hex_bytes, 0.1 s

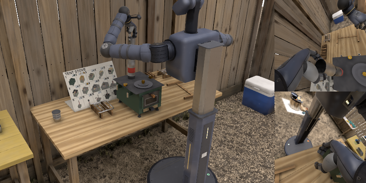R 347 811 2005, 1 100 -1, -27 -1 -96, 32, tips 15 23 124, 24 70 125, 6 70 125, -10 40 66, -22 39 59. L -35 609 1993, -4 100 -6, -42 -8 -90, 48, tips 15 -14 124, 24 -77 125, 6 -77 125, -10 -43 56, -22 -42 51. Base. Camera 1836, 0 46 89, 100 -1 0

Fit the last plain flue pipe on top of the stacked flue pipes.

800800800800800800AAD80080080080080080080080080080080080080080080080082783A85E7FF801A64800800800800800800800800800800800800800800800800800800
